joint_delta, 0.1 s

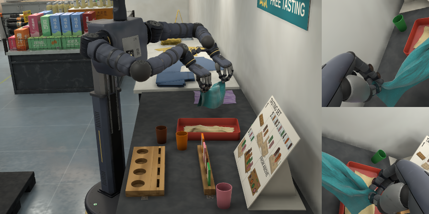R joints 76 5 -85 102 37 -92 82, 494 108 202, 5 0 -100, 98 16 5, 0, tips 15 42 123, 20 57 125, 3 55 125, -12 51 121, -28 53 109. L joints 65 77 -73 127 51 -60 52, 488 296 201, 5 0 -100, -99 11 -5, 0, tips 13 -46 124, 23 -56 127, 5 -59 122, -12 -50 119, -27 -65 109. Torso joints 740. Base. Camera 1495 -1416 785, -61 72 -35, 77 63 -4

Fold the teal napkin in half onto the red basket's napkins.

R497498503509496460535501t502512495i500492497m500495498r500500500l500500500 L505483502478524522446500t504484494i498513495m500506497r500500500l500500500 B500500500
